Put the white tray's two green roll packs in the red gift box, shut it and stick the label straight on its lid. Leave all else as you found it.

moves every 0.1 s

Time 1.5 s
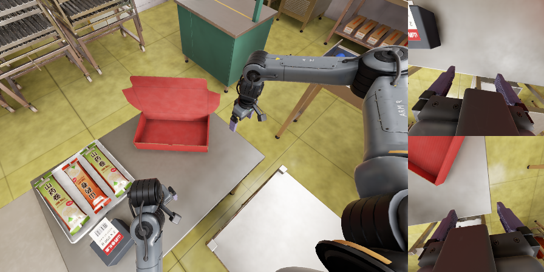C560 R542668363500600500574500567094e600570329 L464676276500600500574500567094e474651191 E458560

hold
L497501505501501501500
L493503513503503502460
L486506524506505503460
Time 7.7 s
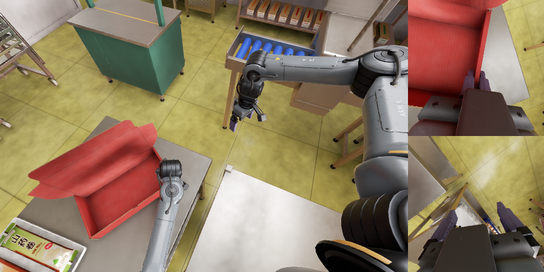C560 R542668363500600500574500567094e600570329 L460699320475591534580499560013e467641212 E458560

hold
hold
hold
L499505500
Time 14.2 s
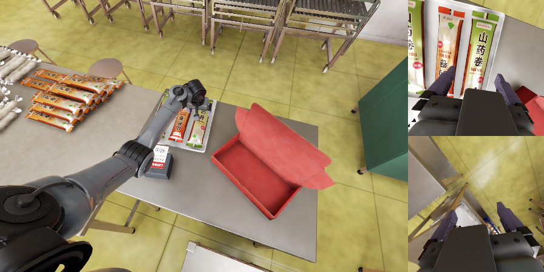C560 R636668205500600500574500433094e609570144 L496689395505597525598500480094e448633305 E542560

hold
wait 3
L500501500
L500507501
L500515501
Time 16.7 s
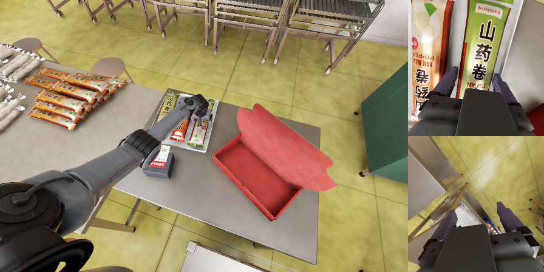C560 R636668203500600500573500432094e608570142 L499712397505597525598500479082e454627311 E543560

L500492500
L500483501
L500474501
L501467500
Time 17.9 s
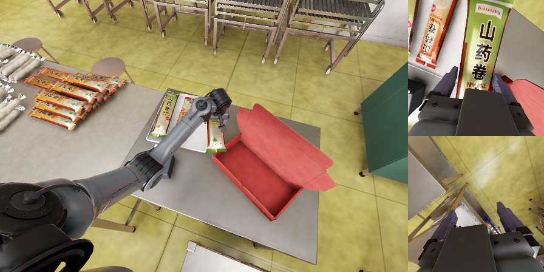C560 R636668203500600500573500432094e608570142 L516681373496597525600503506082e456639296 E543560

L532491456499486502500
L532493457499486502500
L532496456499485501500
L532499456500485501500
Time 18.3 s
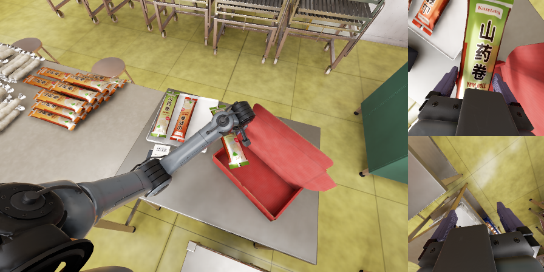C560 R636668203500600500573500432094e608570142 L528678356489597523597506525082e462639291 E543560

L532503455500486502500
L531506456499486502500
L531509457499486501500
L530512457499486501500
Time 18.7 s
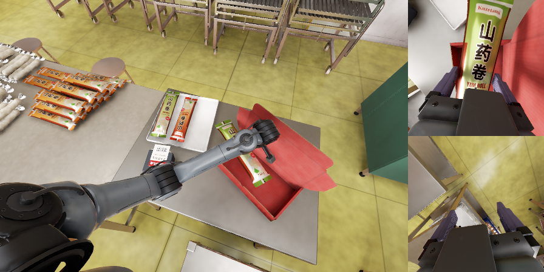C560 R636668203500600500573500432094e608570142 L544681334481596518587508549082e472637287 E543560

L529514459499487502500
L527514463500488502500
L520511473500491501500
L512508483500495500500
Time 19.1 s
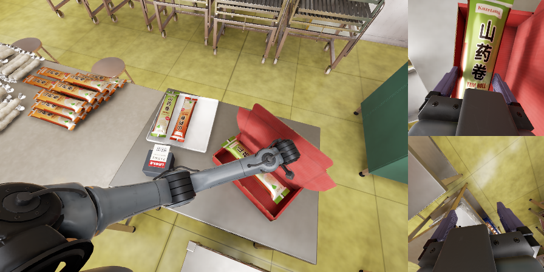C560 R636668203500600500573500432094e608570142 L555687319475596514576511564082e482633282 E543560

L505504492500498500500
L502501497
hold
hold
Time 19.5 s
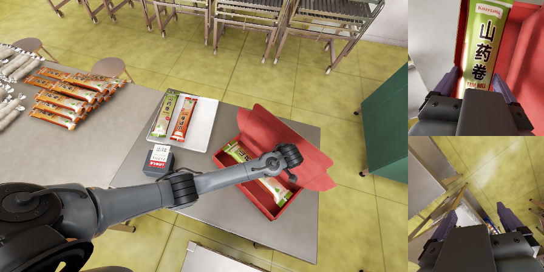C560 R636668203500600500573500432094e608570142 L556688316475596513575511565082e484633281 E543560

hold
L499508499499500500500
L498517498498500501500
L497526496498500503500
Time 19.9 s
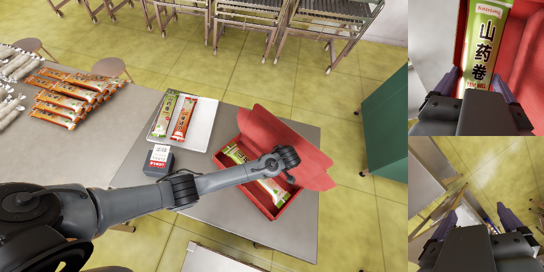C560 R636668203500600500573500432094e608570142 L556692316474596512575512565082e484633280 E543560

L497531496498500503500
L497530496498500502500
L496525496498500502500
L496518497
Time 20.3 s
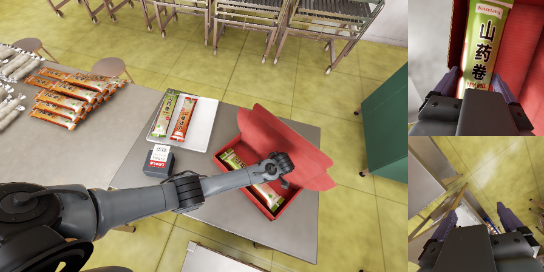C560 R636668203500600500573500432094e608570142 L554706314470595508574518565082e488630278 E543560

L497514497500500500505
L497513497
L497511497
L498505499
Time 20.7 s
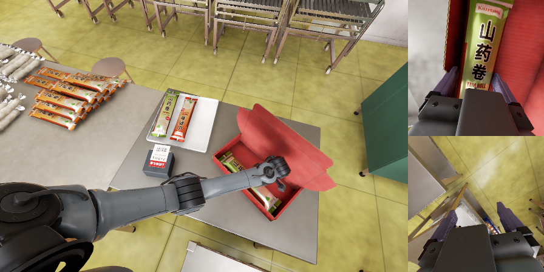C560 R636668203500600500573500432094e608570142 L553711313470595509574517565084e489631277 E543560

L499501500
hold
hold
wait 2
L501492501
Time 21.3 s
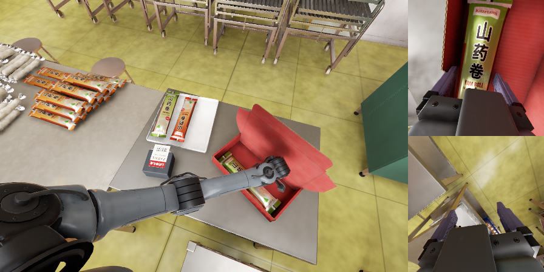C560 R636668203500600500573500432094e608570142 L553711313470595509574517565087e488631277 E543560

L502483502
L503477502
L503474502
L502470502501500499500
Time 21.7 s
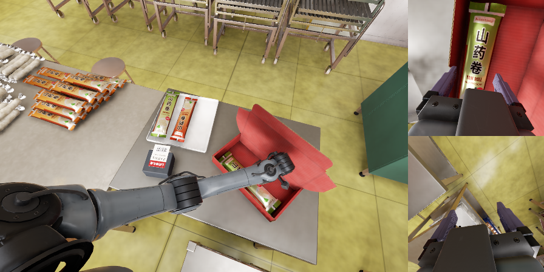C560 R636668203500600500573500432094e608570142 L554702314471595509574517565087e486632278 E543560

L499467504503500497500
L488470512503503496500
L476476522502506497507
L466487531502507498500e465516509
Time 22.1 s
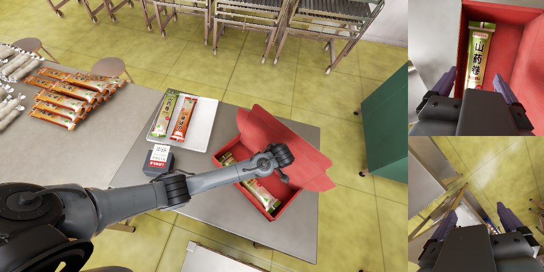C560 R636668203500600500573500432094e608570142 L549689319476596513578511562087e476637282 E543560

L461496536501509498500
L458500537500510499500
L459501537500509499500
L460501537500509499500
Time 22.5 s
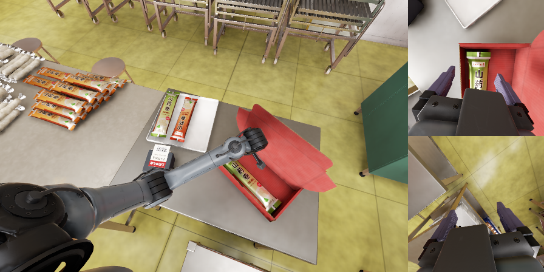C560 R636668203500600500573500432094e608570142 L531688335481597517586508550094e461643284 E543560

L460501536501510499500
L459500536501510499500
L459500536500509500500
L460500536500509499500
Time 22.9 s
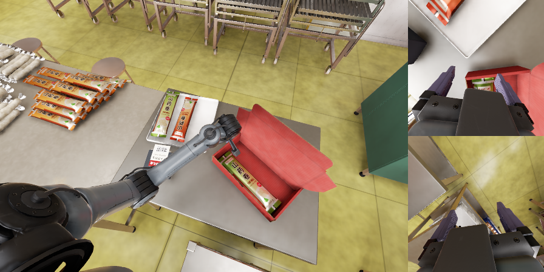C560 R636668203500600500573500432094e608570142 L513688351485597520593507537094e450646285 E543560

L460500536501510499500
L459501536501509499500
L459501536501509499500
L460500536500510499500
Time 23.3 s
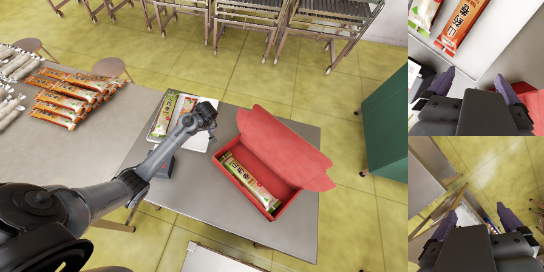C560 R636668203500600500573500432094e608570142 L495688366490597523597504523094e443646286 E543560

L460500536500510499500
L460500537501509499500
L460500537501509499500
L460500536501509499500
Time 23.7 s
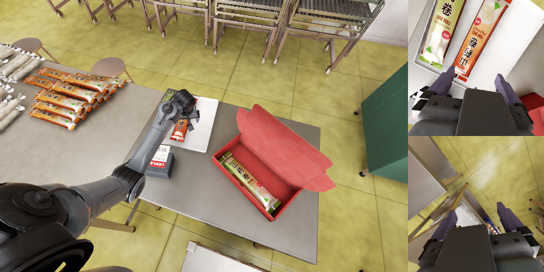C560 R636668203500600500573500432094e608570142 L477688383495597524600503509094e440645290 E543560

L460500535501509499500e491489521
L459500536500510499500
L459499536500510499500
L462499534501509499500
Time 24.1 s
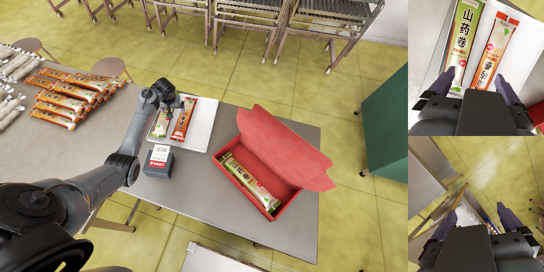C560 R636668203500600500573500432094e608570142 L459688398501597525600501494094e435639300 E543560

L466500530501508499500
L474500523500506499500
L483500515500504500500
L492500507
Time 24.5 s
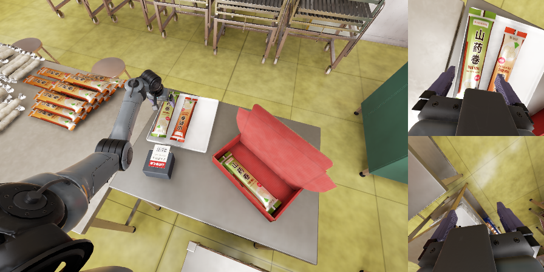C560 R636668203500600500573500432094e608570142 L448688408504597525599500484094e431631309 E543560

L497501502
L499500501
hold
hold
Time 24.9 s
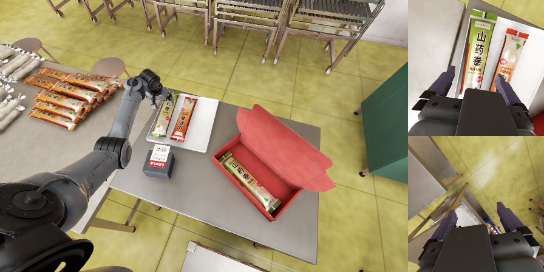C560 R636668203500600500573500432094e608570142 L447688409504597525599500484094e430631309 E543560

hold
L500507501
L501516502
L501525503
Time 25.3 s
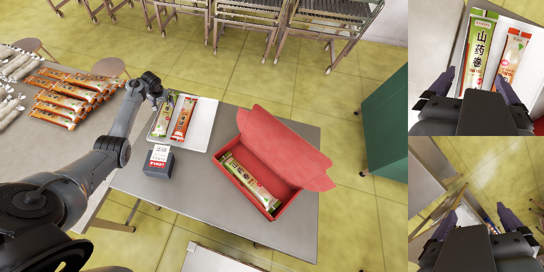C560 R636668203500600500573500432094e608570142 L447693410504597525599500484094e430630310 E543560

L501531503
L501530503
L500525503
L500520503
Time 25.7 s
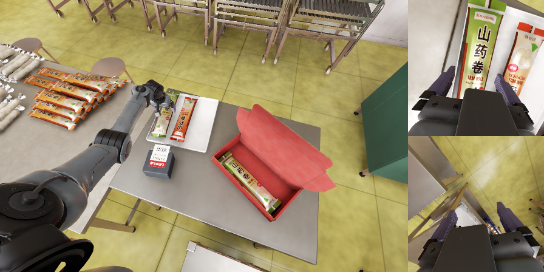C560 R636668203500600500573500432094e608570142 L447704411504597525599500484094e431627313 E543560

L500518502501500500497
L501515501
L501513500500500500500
L500507501500500500497
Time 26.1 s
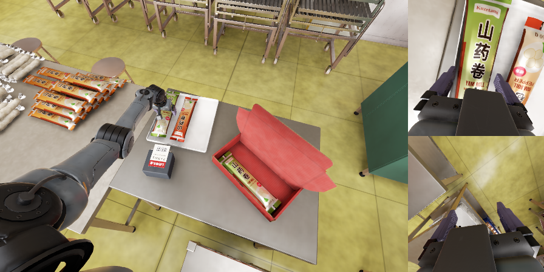C560 R636668203500600500573500432094e608570142 L447712412504597525599500484090e433624316 E543560

L499502501500500500497
hold
L500501499500500500497
hold
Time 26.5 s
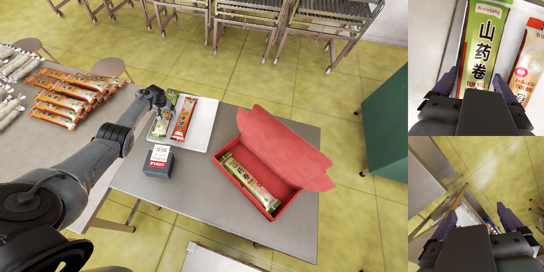C560 R636668203500600500573500432094e608570142 L447712412504597526599500484085e433623316 E543560

L500501499500500500497
hold
L501500499500500499497
hold
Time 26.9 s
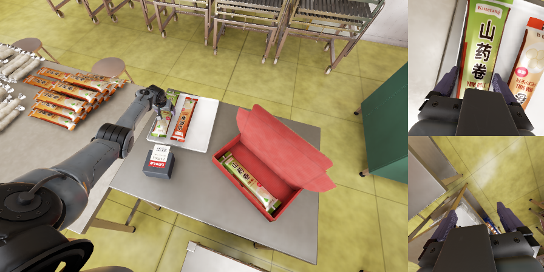C560 R636668203500600500573500432094e608570142 L447712412504596526599500483082e433624316 E543560

hold
L501493500
L500484500
L500474501
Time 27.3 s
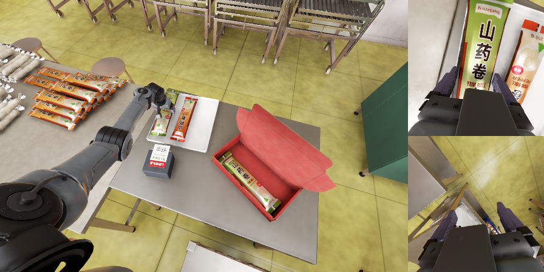C560 R636668203500600500573500432094e608570142 L447707412504597526599500484082e432625315 E543560

L501467500
L506463496500498500500
L514464490500497499500
L526471481500495498500
